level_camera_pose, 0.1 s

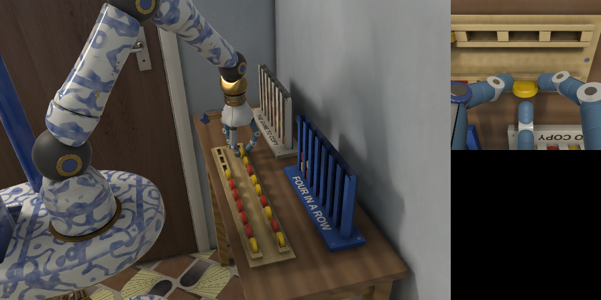R -14 622 961, 1 100 0, 31 -1 95, 32, tips 0 -24 146, 21 12 146, -21 12 146. Base. Camera 1425, -5 54 84, 100 9 0
R497656490501600500531499595032t500500500i500500500m500500500 B500500500

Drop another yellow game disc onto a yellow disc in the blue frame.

R497657490501600500531499595022t500507500i494497500m506496500
